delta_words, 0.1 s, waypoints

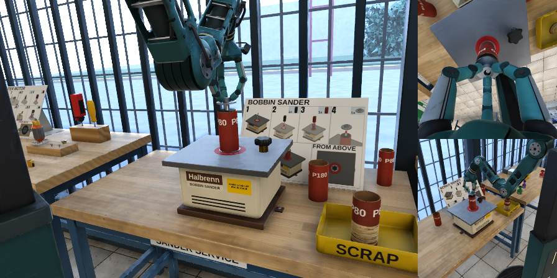R 38 120 851, 0 100 0, 18 0 -98, 20, tips 0 -18 152, 16 9 151, -16 9 151. Base. Camera 1168, -2 27 96, 100 8 0

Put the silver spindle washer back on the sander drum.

R down 6 close 14t500507497i491495495m509494495 B500500500
